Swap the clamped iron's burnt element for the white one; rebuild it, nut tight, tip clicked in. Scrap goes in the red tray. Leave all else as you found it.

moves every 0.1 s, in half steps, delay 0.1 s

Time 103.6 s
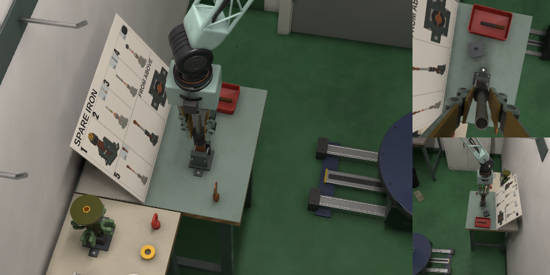C559 R484880482500600500599500483034e552701500

hold
hold
hold
R500480500
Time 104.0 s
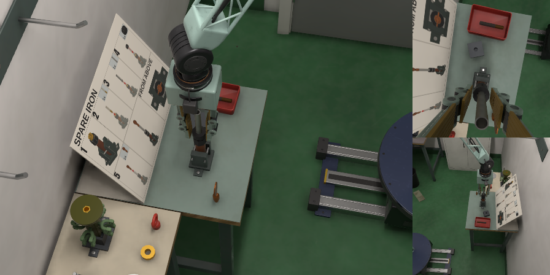C559 R484880481500600500598500482042e552701500

R500448500500502500500
R502414499
R502400499500502500500
R501396497
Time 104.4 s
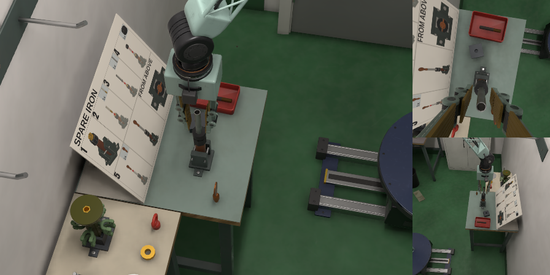C559 R484867481499600500598501481042e556694501

R503394492
R511416468501502497500
R522452431
R532492406501502497500
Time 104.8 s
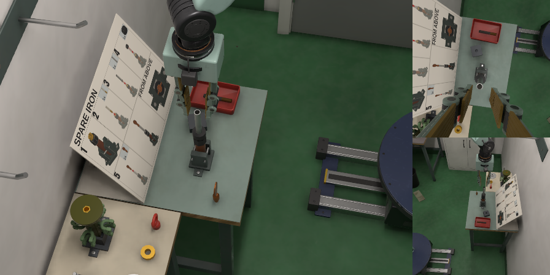C559 R485847477499600500598501479042e566681502

R534518401
R531544410
R524570424499502498500
R517590446
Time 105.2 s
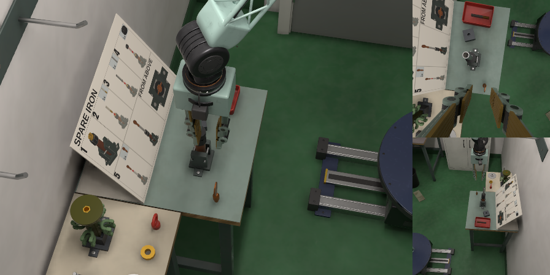C559 R492853457500600501598500478042e569683490

R512600465
R507606480496500501500
R503606492496502501500
R502590499
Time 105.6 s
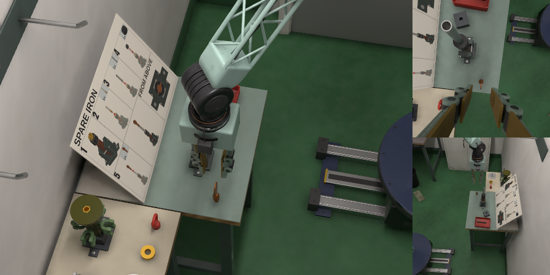C559 R494874450501600501597499477042e562696481

R501568502
R501538502
R501516502
hold
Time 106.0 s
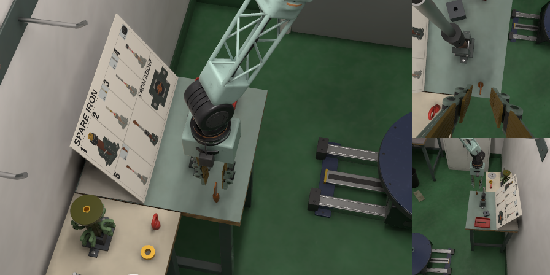C559 R494886450501600500597499477042e557706478

hold
R500504500
R500528500
R500554500500498500500
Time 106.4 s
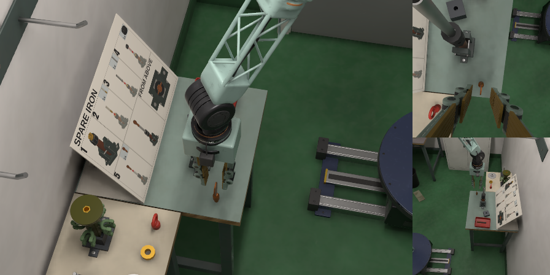C559 R494886450500600500597500477042e557706479

R498570501
R498566501499498503500
R500554500499498503500
R500540500
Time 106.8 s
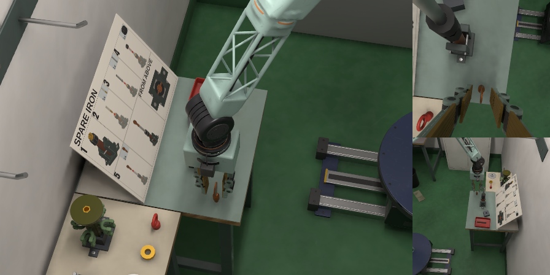C559 R494901450501600500598499478042e552716477

R500520500
hold
hold
hold
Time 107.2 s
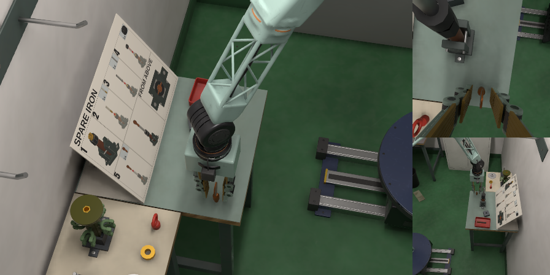C559 R494905450500600500598500478042e551720476

hold
R500500500500500500460
R500500500500500500460
R500500500500500500460
R500500500500500500466
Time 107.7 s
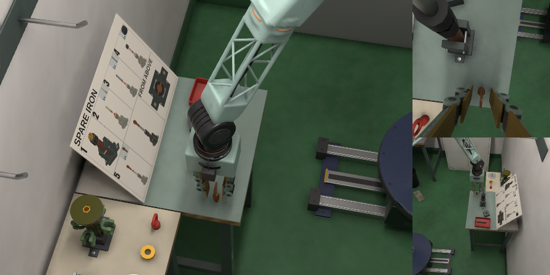C559 R494905450500600500598500478040e551720476

hold
hold
hold
hold
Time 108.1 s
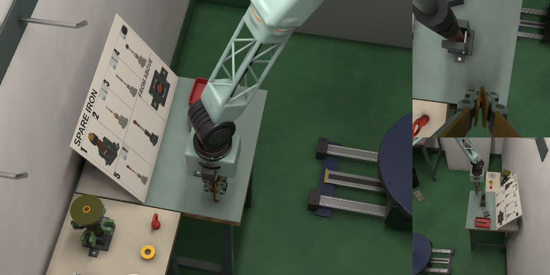C559 R494905450500600500598500478002e551720476

R500484500
R500458500
R500426500
R500406500
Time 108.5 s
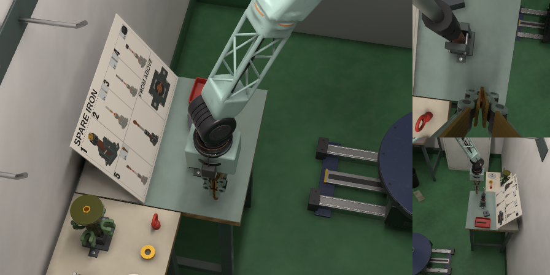C559 R494899450499600499598501478002e552716477

R500394500
R500392500
R500392500
R500392500
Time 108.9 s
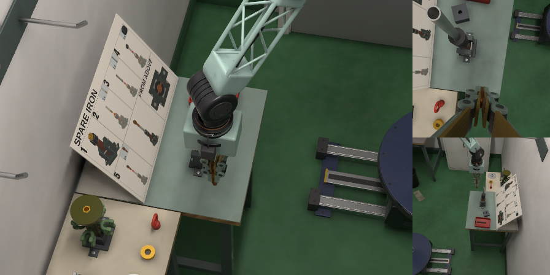C559 R494880450498600499598501478002e559700480

R499392503
R497394508
R491396521
R486402536
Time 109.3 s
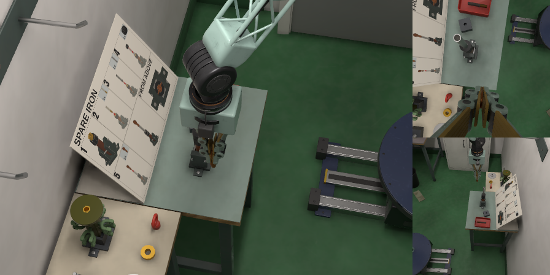C559 R493854451499600499598501478002e568686484

R481414555
R475434574
R471458589
R467480597
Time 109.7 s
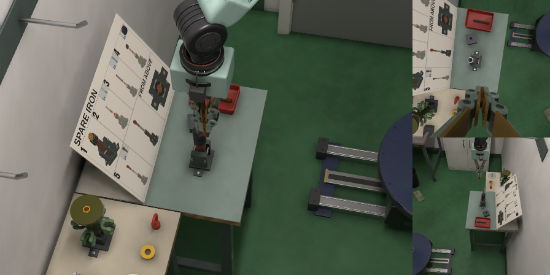C559 R489837464499600499598501478002e573675494

R472502586
R478518565
R486522536
R494512513
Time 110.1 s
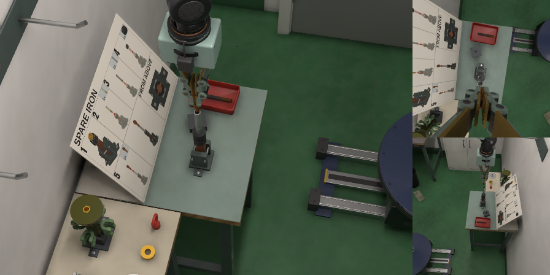C559 R484838481501600498598499478002e570675505

hold
R502498499
hold
R500506500
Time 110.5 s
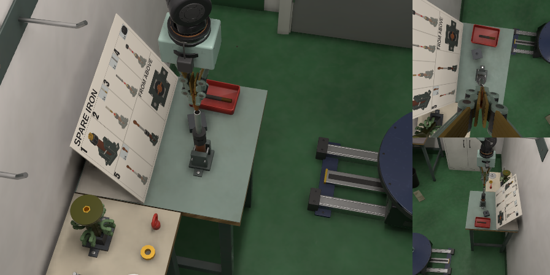C559 R484839481500600500598500478002e569676505

R500516500
R500522500
R500518500
R500512500
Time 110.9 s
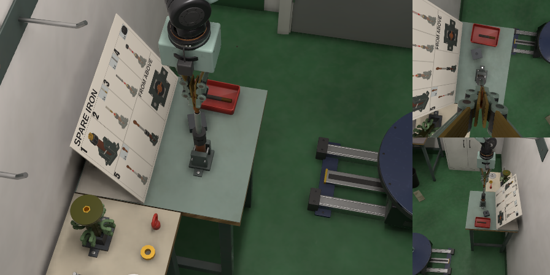C559 R484843481500600500598500478002e568678505

R500512500
R500510500
hold
hold
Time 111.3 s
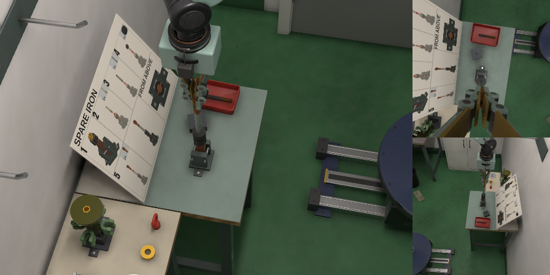C559 R484845481500600500598500478002e567679504

R500506500
R500512500
R500518500
R499518498
R499518498
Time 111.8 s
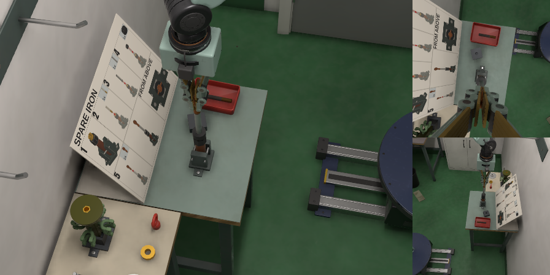C559 R484846481500600500598500478002e566680504

R499522498
R500520500
R500514500
hold
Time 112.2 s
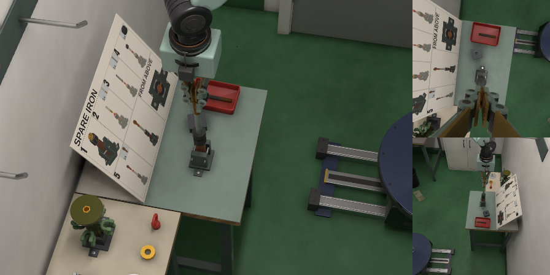C559 R484847481500600500598500478002e565681504

hold
R499506498
R499498498
R499496498
hold
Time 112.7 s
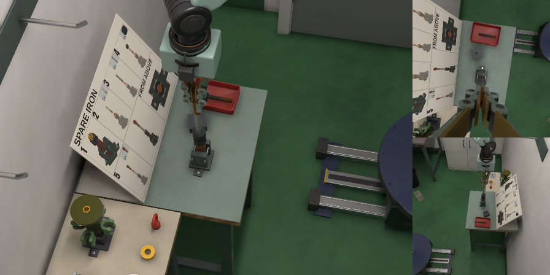C559 R484847481500600500598500478002e566680504

hold
R500496500500500500540
R500496500500500500540
R500496500500500500540
R500498500500500500540
R500502500500500500540
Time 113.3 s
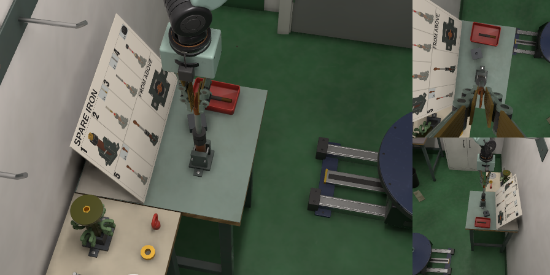C559 R484847481500600500598500478023e566680504

R500502500500500500533
hold
hold
R500484500
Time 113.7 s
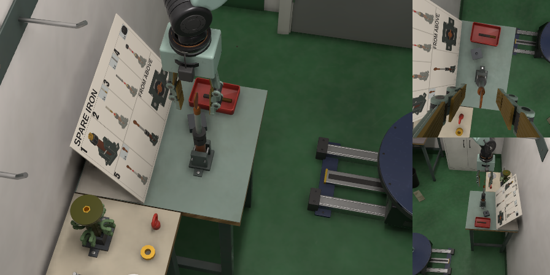C559 R484847481500600500598500478070e566680504

R500454500
R500426500
R502410499
R516412496499500498500
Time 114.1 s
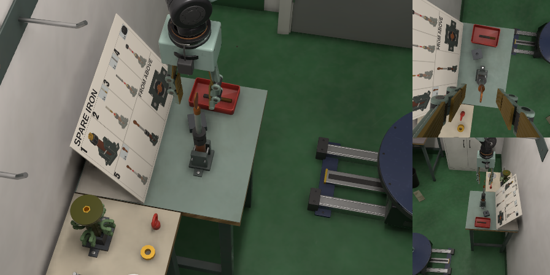C559 R484838481499600500598501478070e570676505

R542422492
R568446488
R585472481
R593492480
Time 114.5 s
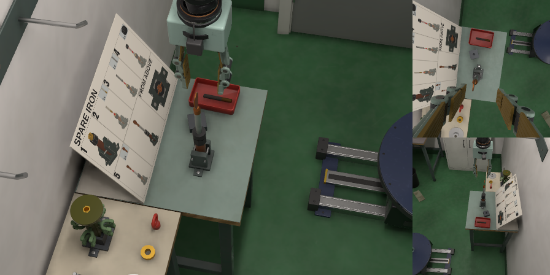C559 R492822480499600500598501478070e581664506

R595500480
R584500484
R561500487
R536500492
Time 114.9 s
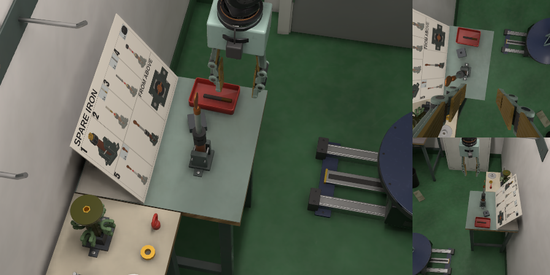C559 R509821476498600500598502478070e593655504

R516502498
hold
hold
hold
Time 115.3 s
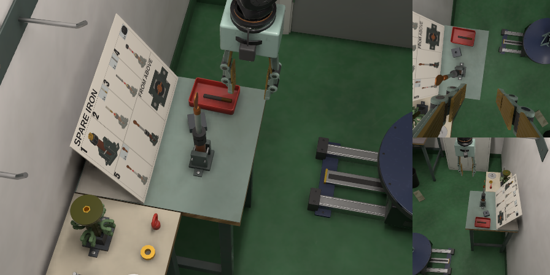C559 R516821475499600500598501478070e595653504

hold
hold
hold
hold
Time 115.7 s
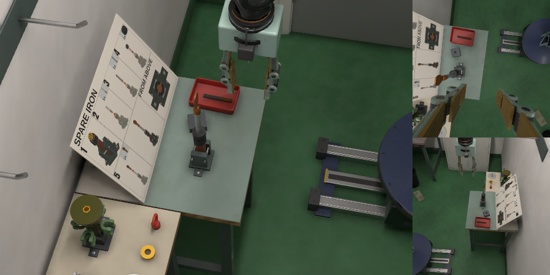C559 R516821475500600500598500478070e595654504

hold
hold
hold
hold
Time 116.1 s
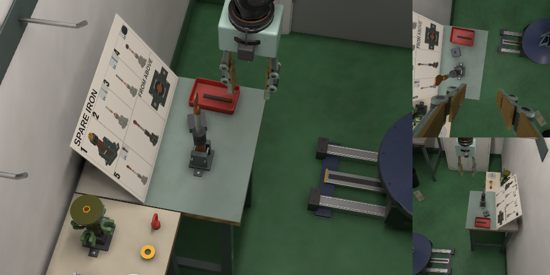C559 R516821475500600500598500478070e595654504

hold
hold
hold
hold
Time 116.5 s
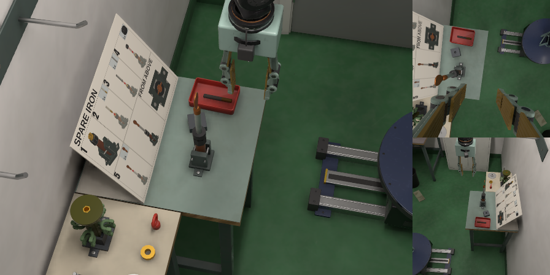C559 R516821475500600500598500478070e595654504

done
